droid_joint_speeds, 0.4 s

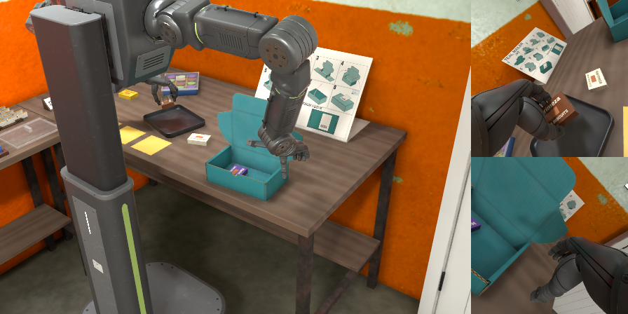R joints 13 96 -88 119 -68 -34 143, 265 -402 117, 17 3 -99, 97 17 17, 68, tips 12 -1 105, 17 80 105, 3 79 105, -11 80 102, -23 80 90. L joints 10 72 -59 122 8 -20 46, 360 213 120, 15 -11 -98, -77 61 -18, 42, tips 13 -10 105, 18 -65 106, 4 -65 105, -10 -64 102, -23 -61 92. Torso joints 841. Base. Camera -751 -1090 879, 64 57 -51, 65 -76 -3

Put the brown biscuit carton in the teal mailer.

[0.00, 0.00, 0.00, 0.00, 0.00, 0.00, 0.00, 0.16, 0.000, 0.000, 0.000, 0.000, 0.000, 0.000, 0.000, 0.000, 0.000, 0.000, 0.000, 0.000, 0.000, 0.000, 0.000, -0.10, -0.39, -0.25, 0.31, -0.39, -0.49, -0.09, 0.67, 0.000, 0.000, 0.000, 0.000, 0.000, 0.000, 0.000, 0.000, 0.000, 0.000, 0.000, 0.000, 0.000, 0.000, 0.000, 0.000, 0.000, 0.000, 0.000]
